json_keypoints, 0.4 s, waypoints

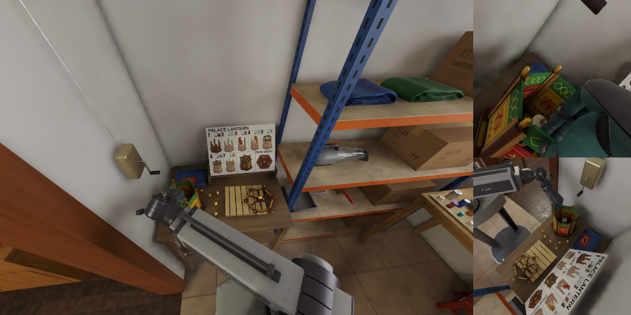R 438 429 196, 4 0 -100, 100 6 4, 0, tips 15 40 122, 23 56 121, 7 55 123, -8 29 69, -17 31 61. Base. Camera 35 166 880, 71 -5 -70, -7 -100 0
{"arm": {"points": [432.4, 429.0, 315.7, 427.5, 428.2, 195.3, 447.8, 429.4, 196.2], "thumb": [15.0, 40.4, 121.9], "index": [23.5, 56.0, 121.4], "middle": [7.0, 55.5, 122.9], "ring": [-7.8, 29.0, 68.8], "little": [-16.6, 30.8, 60.7]}, "base": [0.0, 0.0, 0.000]}

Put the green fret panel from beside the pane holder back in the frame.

{"arm": {"points": [433.2, 429.1, 298.3, 428.3, 428.3, 178.0, 448.5, 429.5, 178.9], "thumb": [15.7, 47.3, 119.0], "index": [22.9, 53.1, 120.5], "middle": [6.5, 51.5, 121.3], "ring": [-7.9, 29.0, 67.3], "little": [-16.0, 30.9, 61.4]}, "base": [0.0, -0.1, 0.000]}
